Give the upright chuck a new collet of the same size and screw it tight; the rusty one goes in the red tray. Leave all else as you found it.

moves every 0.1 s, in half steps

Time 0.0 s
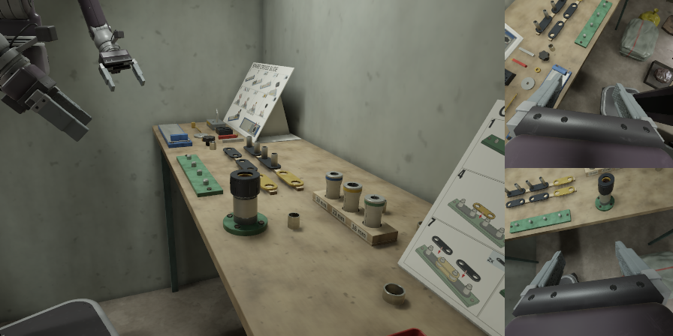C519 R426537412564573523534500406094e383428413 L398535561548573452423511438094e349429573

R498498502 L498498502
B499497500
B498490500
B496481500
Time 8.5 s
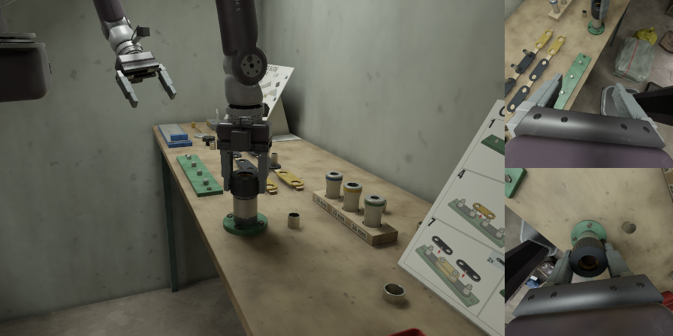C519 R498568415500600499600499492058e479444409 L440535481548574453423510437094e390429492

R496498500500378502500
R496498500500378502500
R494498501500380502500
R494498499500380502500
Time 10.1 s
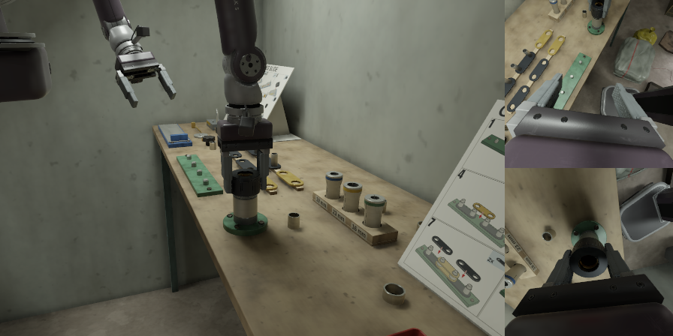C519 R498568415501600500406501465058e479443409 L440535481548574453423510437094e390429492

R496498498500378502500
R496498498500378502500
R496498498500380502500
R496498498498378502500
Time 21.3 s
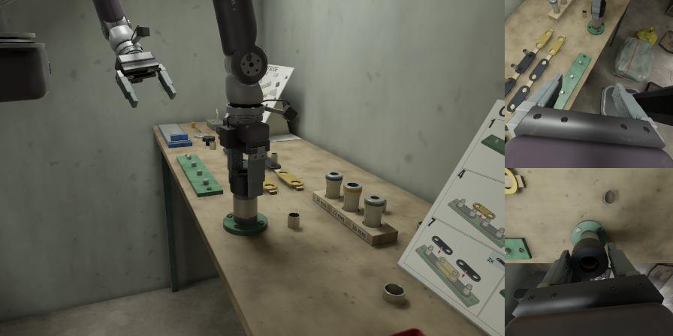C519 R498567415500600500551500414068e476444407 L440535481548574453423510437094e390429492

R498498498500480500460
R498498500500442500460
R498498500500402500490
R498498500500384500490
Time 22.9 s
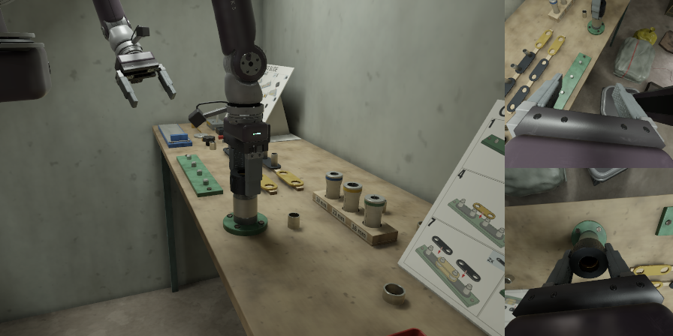C519 R498567415500600500445500584058e476444407 L440535481548574453423511437094e390429492

R498498500500380500500
R498498500500380500500
R498498500500380500500
R498498500500380502500
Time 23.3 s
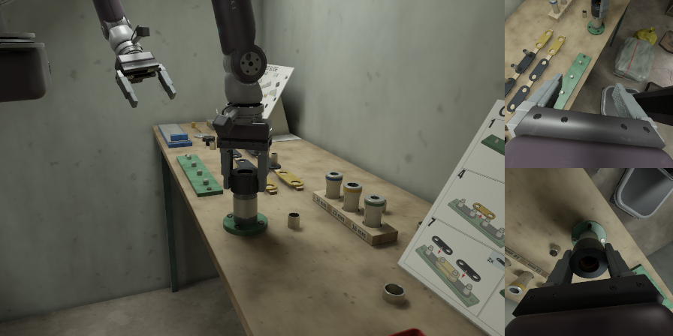C519 R498567415501600500400501510058e475444407 L440535481548574453423510437094e390429492

R498498500500378502500
R498498500500380502500
R498498500500380502500
R498498500500380502500
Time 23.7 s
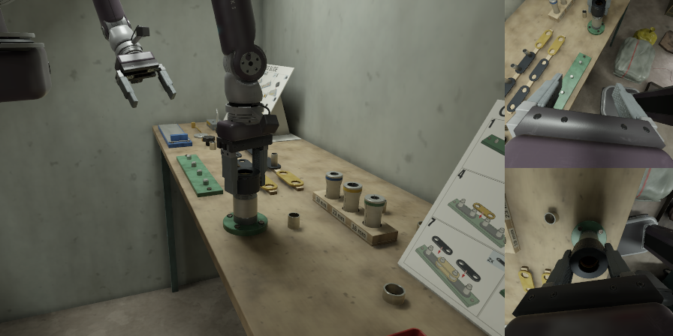C519 R498567415501600500430500428058e475444407 L440535481548574453423511437094e390429492

R498498500500380502500
R498498500500380502500
R498498500500388502500
R498498500500430500500
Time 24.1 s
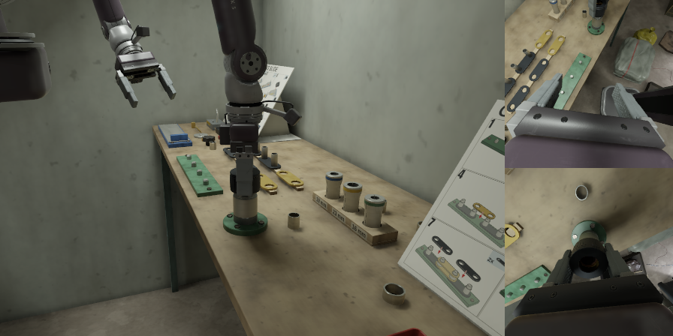C519 R498567415500600500505500400058e475444407 L440535481548574453423510437094e390429492

R498498500498474500500
hold
hold
R498498500500506500510
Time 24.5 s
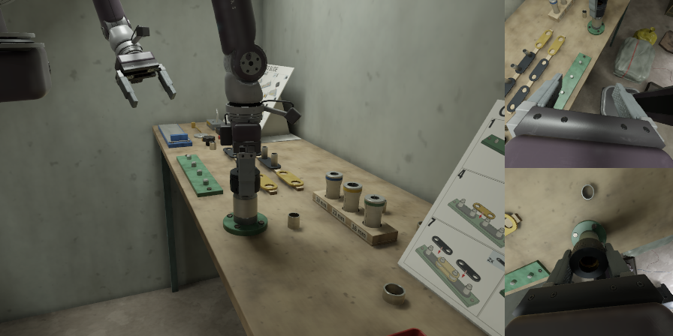C519 R498567415500600500510500400058e475444407 L440535481548574453423511437094e390429492

R498498500498518500500
R498498500498556500500
R496498498500592500500
R496498498500610500500
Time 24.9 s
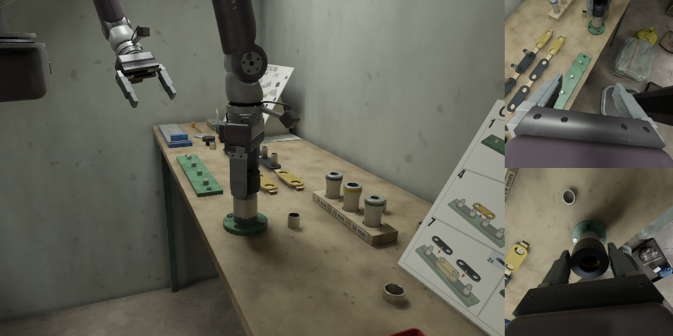C519 R498567415500600500462500407068e475444407 L440535481548574453423510437094e390429492

R498498498500614500500
R498498500500616500500
R498498500500614500500
R498498500498614500500
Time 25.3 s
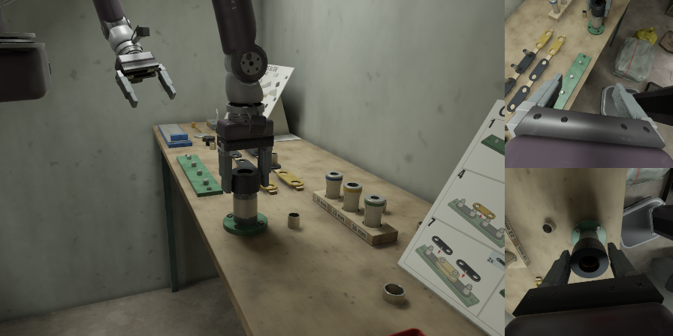C519 R499567415500600500406500467068e475444407 L440535481548574453423510437094e390429492

R498498498498614500500
R496498498500614498500
R496498500500614498500
R498498500500614500500
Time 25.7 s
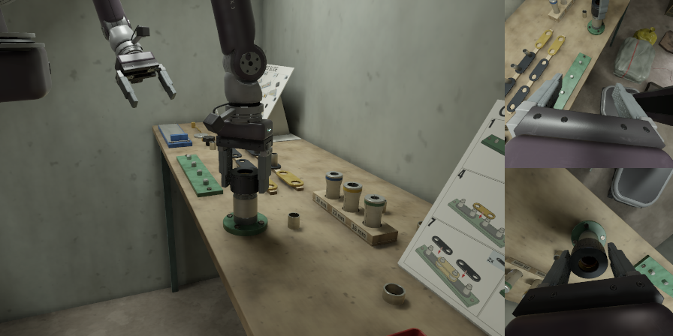C519 R498567415500600500413500549068e475444407 L440535481548574453423510437094e390429492

R498498500500614500500
R498498500500614500500
R498498500500606500500
R498498500500568500500
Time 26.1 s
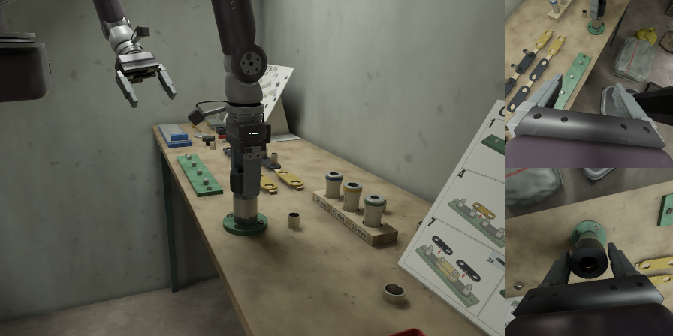C519 R498567415500600500473500596068e475444407 L440535481548574453423510437094e390429492

hold
hold
R498498498500500500500
hold
hold
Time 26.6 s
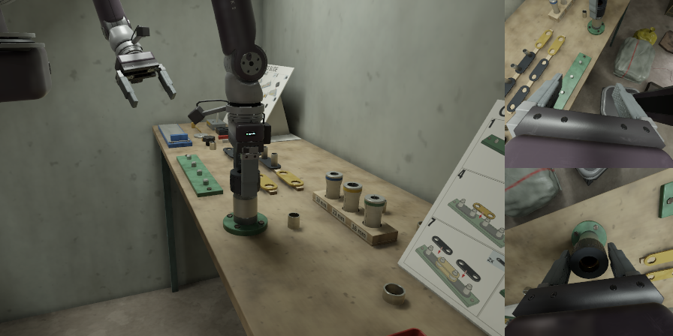C519 R498567415500600500478500598068e475444407 L440535481548574453423510437094e390429492

R498498500500494500460
R498498500500480500460
R498494500500444500460
R498492500500408500490
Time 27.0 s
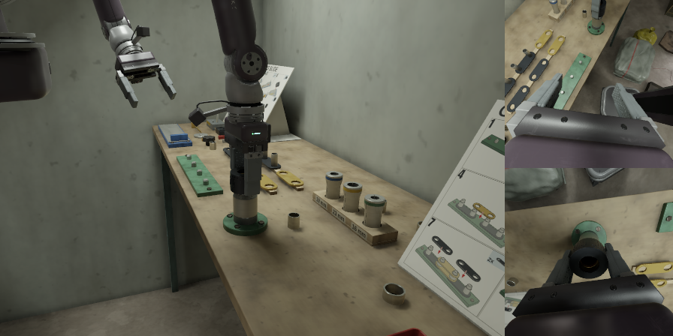C519 R498567415500600500451500587058e475444407 L440535481548574453423510437094e390429492

R498490500500390500490
R498488500502384500490
R498488500502384500500
R498488500500386500500
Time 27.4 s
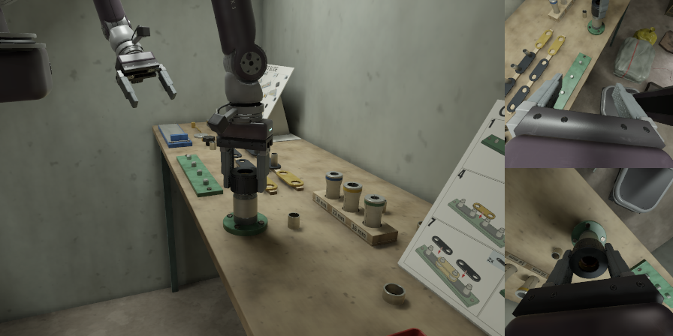C519 R498567415500600500402500521058e474444407 L441535481548574453423510437094e390429492

R498488500500386500500
R498488500500386502500
R498490500500384502500
R496498500500386500500
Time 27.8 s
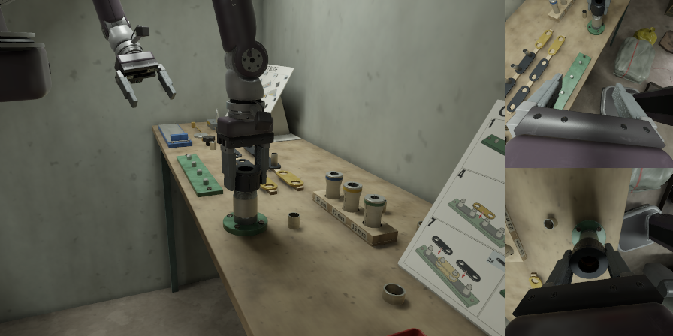C519 R499566415500600500414500449058e474443407 L440535481548574453423511437094e390429492

R496498500500386500500
R496496498500386500500
R498496498502384500500
R496496498502392500500
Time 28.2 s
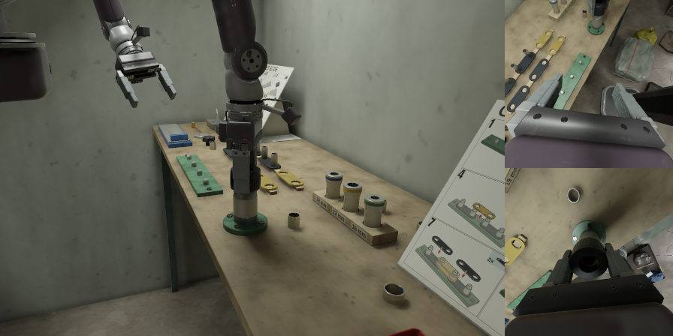C519 R499566415500600500492500400058e474443407 L440535481548574453423510437094e390429492

R496496500500432500500
R498496500500476500500
hold
hold
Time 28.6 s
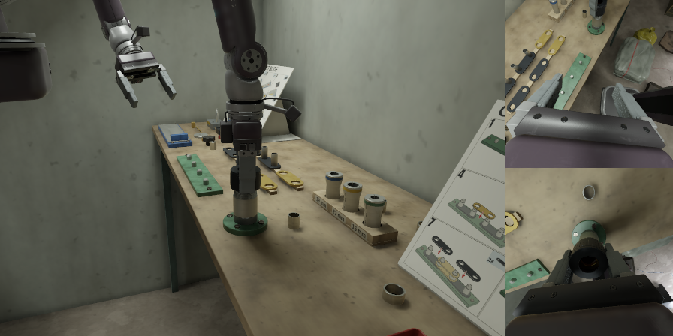C519 R499566415500600500512500401058e474443407 L440535481548574453423510437094e390429492

R496470500500508500500
R496446502500522500500
R496440521500554500500
R496450543500586500500
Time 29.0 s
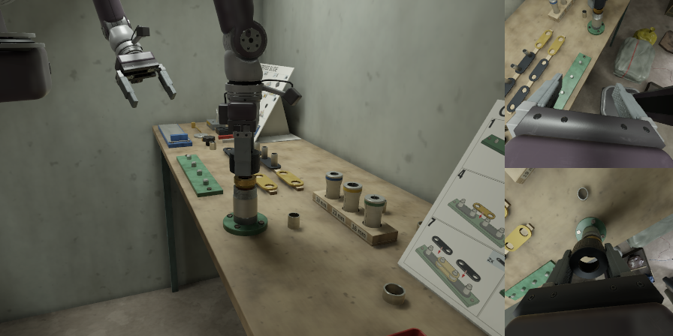C519 R498557418500600500483500401058e471437407 L440535481548574453423511437094e390429492

R497470565498602500500
R496492579498606500500
R496504581500608500500
R496510575502610498500
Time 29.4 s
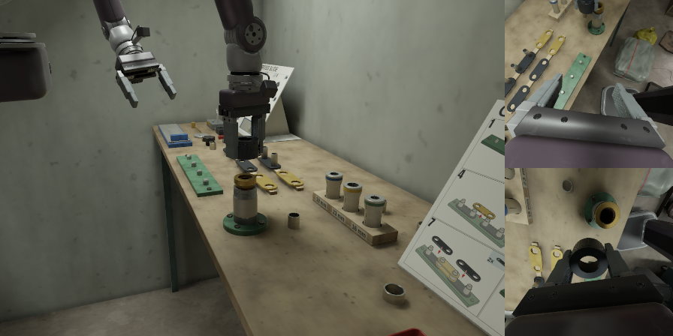C519 R498555434500600499418500443058e468437416 L440535481548574453423510437094e390429492

R496526559502610498500
R496542543500610500500
R496562524500610500500
R499574510500608498500
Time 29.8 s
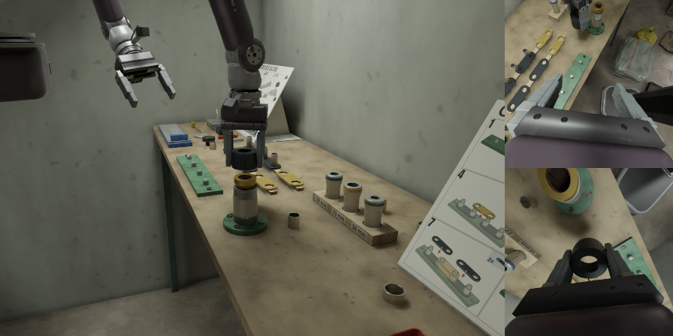C519 R497567442499600499402500520058e469446424 L440535481549574453423511437094e390429492

R498578500502598498500
R498572498502588498500
R498560496500576498500
R498546496500560498500
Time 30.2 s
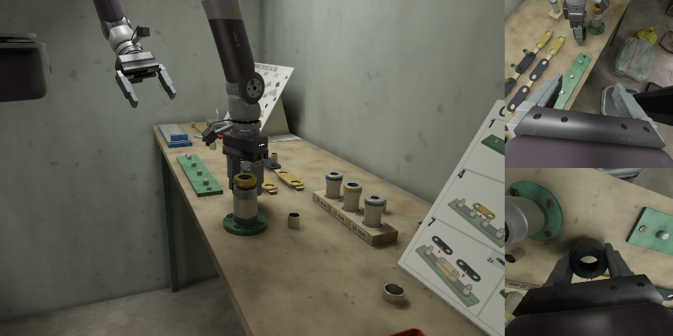C519 R498582442500600499431501573058e472460426 L440535481548574453423510437094e390429492

R498536498500534500500
R498528498502512500500
R498514498
R498502498
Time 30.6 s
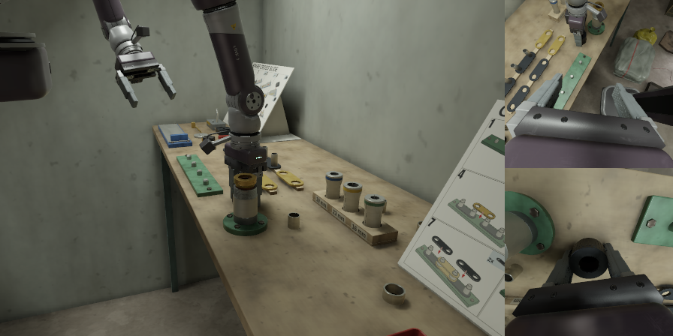C519 R498587442500600500439500579058e473466426 L440535481549574453423511437094e390429492

hold
hold
R498496500
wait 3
R500498498500500500517
R498500498
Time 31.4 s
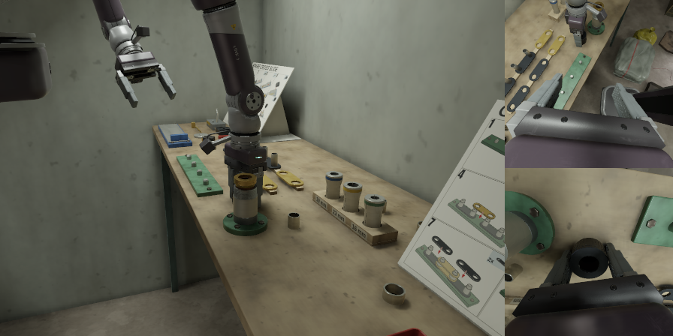C519 R498587442500600500439500579075e473466426 L440535481548574453423510437094e390429492

hold
hold
R498486498500508500500
R498456498500530500500
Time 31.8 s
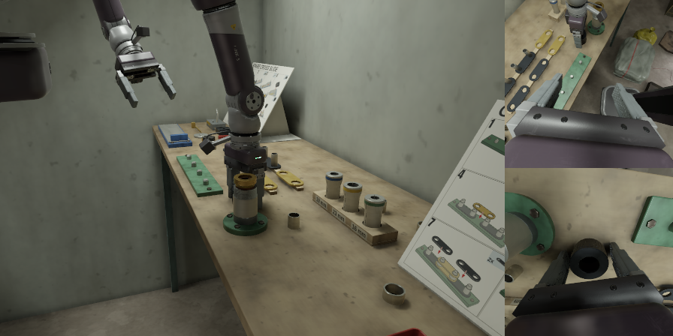C519 R497586442500600500441500580075e473465426 L440535481548574453423510437094e390429492

R498430498504552498500
R500424496512572497500
R499430492522584500500
R499440490530586501500
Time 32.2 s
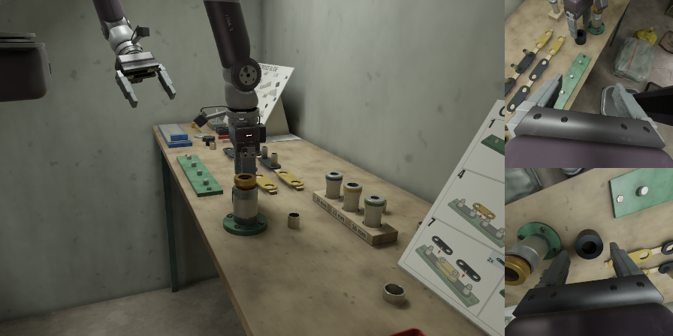C519 R498571441503600509486492599075e471451422 L440535481548573452423510437094e390429492

R501448488534586503500
R502452484537584506500
R500456482537584510500
R498462478536586514500
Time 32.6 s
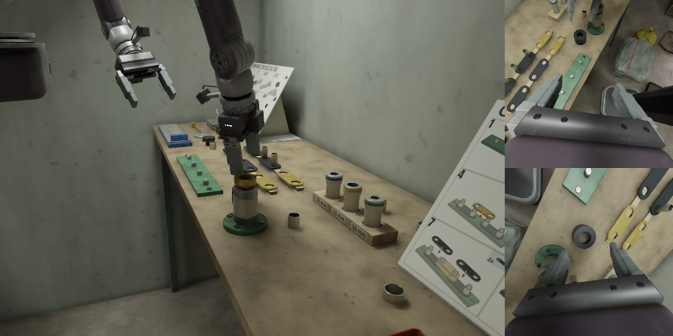C519 R498561438511595530546468583075e463444408 L440535481548573453423510437094e390429492

R499470474536586518500
R501476470534584521500
R501482466534582521500
R500488460534582523500
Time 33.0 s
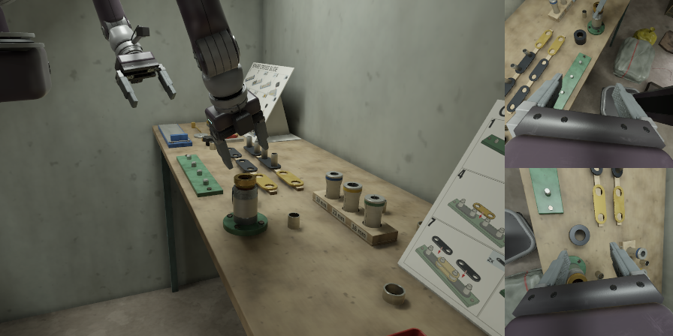C519 R499556432522587544588463529075e456443398 L440535481548573453423510437094e390429492

R500492458534582523500
R499494456534578523500
R500494458534572523500
R502496464532562521500
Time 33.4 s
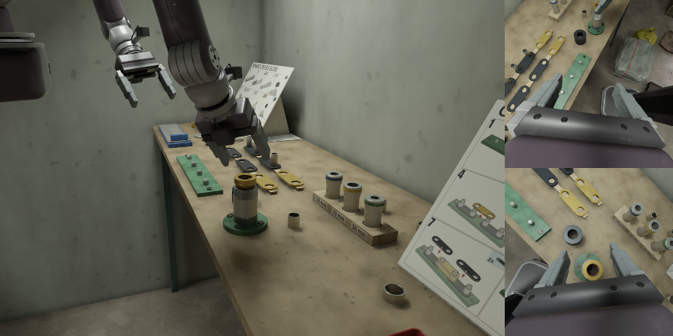C519 R499554423535579550592480467075e454444391 L440535481548574453423510437094e390429492

R501498468528550519500
R499498474524540514500
R498496482517528510500
R499496492509514505500
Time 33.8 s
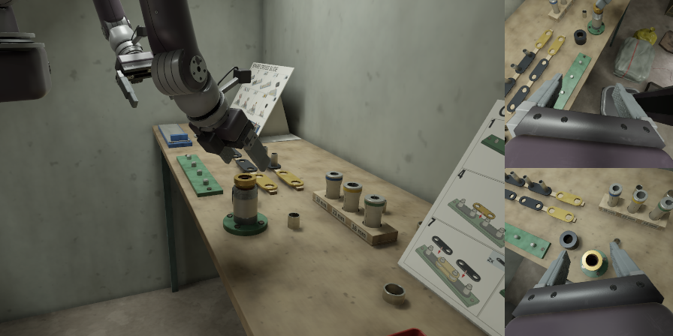C519 R500554417542575552580498439075e454445386 L440535481548574453423510437094e390429492

R498498498
hold
hold
hold
R498516500500500500489
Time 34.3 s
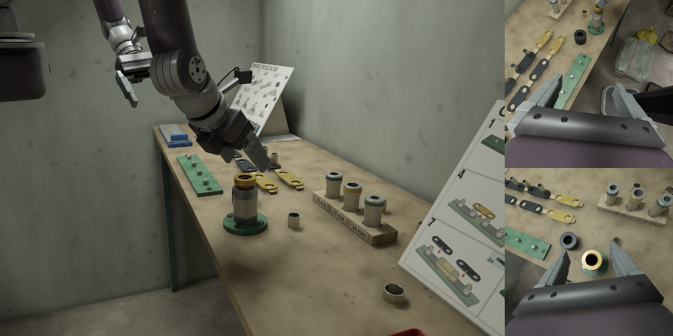C519 R500554417542574552577500437075e454445386 L440535481548574453423510437094e390429492

R500532500
R500534498
R498526498
R496512498498498498500
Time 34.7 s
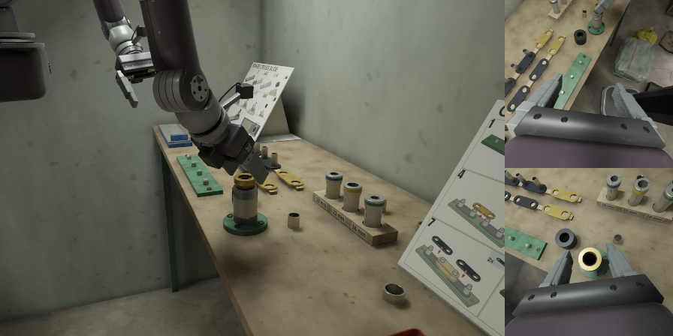C519 R500561417542574552577501437064e457451386 L440535481548574453423510437094e390429492

hold
R496498500500500500500
R498498500
hold
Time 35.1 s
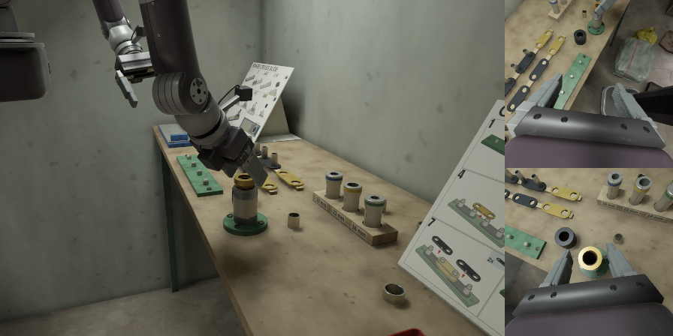C519 R500561417542575552578500437064e457452386 L440535481548574453423511437094e390429492

R498498500500500500460
R498498500500500500460
R498498498500500500460
R498498498500500500490
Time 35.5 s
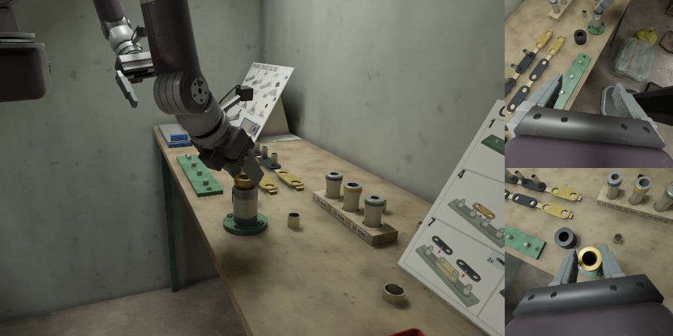C519 R500561417542575552578500437043e457452386 L440535481548574453423510437094e390429492

R498494500500500498490
R498476498500500498490
R505458491500502500500
R533462464500512500500
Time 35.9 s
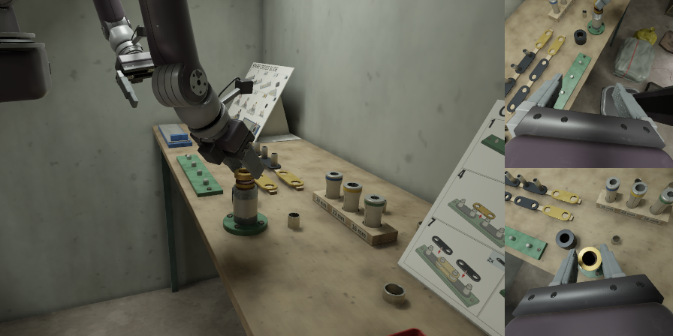C519 R501557416543574551577499437043e456448386 L440535481548574453423510437094e390429492

R560478438500520500500
R578492420500526500500
R582508415500528500500
R569540427500524500500
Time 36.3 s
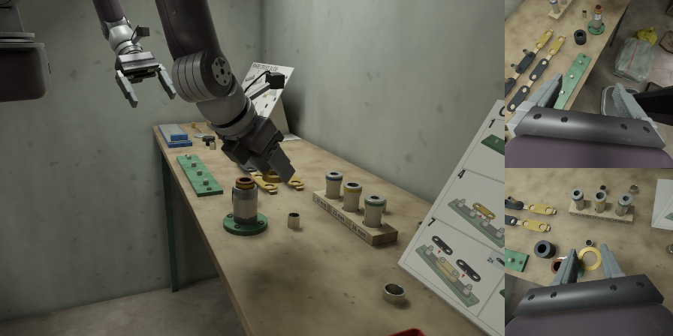C519 R516555401550575544566500425043e460448378 L440535481548574453423510437094e390429492

R551570445498518498500
R525586469498512498500
R505590489
R496580498
